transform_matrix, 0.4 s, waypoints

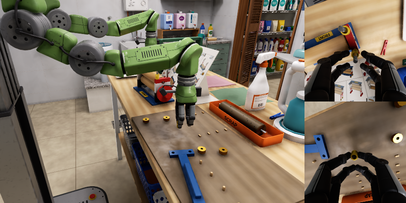R 500 -311 68, 0 -1 -100, 34 94 -1, 11, tips 19 -15 146, 18 12 146, -18 5 145, -18 -5 146. L 598 258 155, -2 2 -100, 35 94 1, 27, tips 18 21 146, 18 -22 146, -18 -21 146, -18 21 147. Base. Camera 147 -877 443, 34 85 -40, 93 -38 -1
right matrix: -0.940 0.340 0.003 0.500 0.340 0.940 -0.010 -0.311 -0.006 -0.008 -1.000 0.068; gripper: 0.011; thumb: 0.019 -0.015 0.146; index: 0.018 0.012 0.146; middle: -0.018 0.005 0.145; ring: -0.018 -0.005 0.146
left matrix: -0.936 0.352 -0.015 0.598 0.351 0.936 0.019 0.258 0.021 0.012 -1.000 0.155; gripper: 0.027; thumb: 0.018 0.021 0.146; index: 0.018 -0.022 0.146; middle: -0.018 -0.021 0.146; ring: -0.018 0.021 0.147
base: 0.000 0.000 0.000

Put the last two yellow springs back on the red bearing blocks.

right matrix: -0.940 0.341 0.001 0.542 0.341 0.940 0.000 -0.186 -0.001 0.000 -1.000 0.135; gripper: 0.000; thumb: 0.019 -0.003 0.141; index: 0.018 -0.006 0.138; middle: -0.018 -0.012 0.137; ring: -0.018 0.012 0.137
left matrix: -0.936 0.352 -0.015 0.599 0.352 0.936 0.017 0.258 0.020 0.011 -1.000 0.155; index: 0.018 -0.022 0.147; middle: -0.018 -0.020 0.146
